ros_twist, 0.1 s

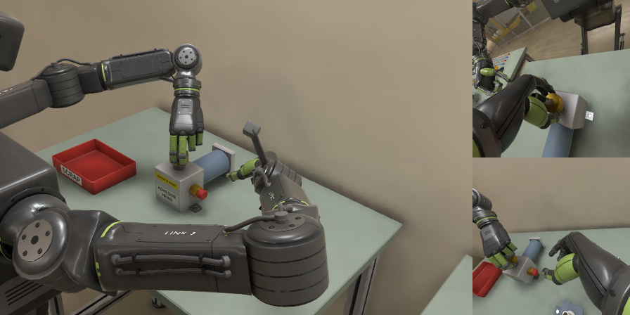R 493 -162 169, -1 82 -57, 100 1 0, 17, tips 15 24 124, 15 69 125, 6 44 74, -10 40 66, -21 39 60. L 500 24 127, 1 0 -100, 74 68 1, 36, tips 15 -22 124, 24 -74 125, 5 -73 125, -10 -40 61, -21 -39 55. Base. Camera -224 -738 755, 66 54 -51, 65 -76 5

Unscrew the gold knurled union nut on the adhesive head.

right_twist: {linear: {x: 0.000, y: 0.000, z: 0.000}, angular: {x: 0.00, y: 0.00, z: 0.00}}
right_gripper: {position: 0.017}
right_thumb: {thumb_x: 0.000, thumb_y: 0.000, thumb_z: 0.000}
right_index: {index_x: 0.000, index_y: 0.000, index_z: 0.000}
right_middle: {middle_x: 0.000, middle_y: 0.000, middle_z: 0.000}
right_ring: {ring_x: 0.000, ring_y: 0.000, ring_z: 0.000}
right_little: {little_x: 0.000, little_y: 0.000, little_z: 0.000}
left_twist: {linear: {x: 0.004, y: 0.004, z: 0.001}, angular: {x: -0.01, y: -0.01, z: 2.14}}
left_gripper: {position: 0.021}
left_thumb: {thumb_x: 0.000, thumb_y: 0.000, thumb_z: 0.000}
left_index: {index_x: 0.000, index_y: 0.000, index_z: 0.000}
left_middle: {middle_x: 0.000, middle_y: 0.000, middle_z: 0.000}
left_ring: {ring_x: 0.000, ring_y: 0.000, ring_z: 0.000}
left_little: {little_x: -0.006, little_y: -0.001, little_z: -0.014}
cmd_vel: {linear: {x: 0.000, y: 0.000}, angular: {z: 0.00}}
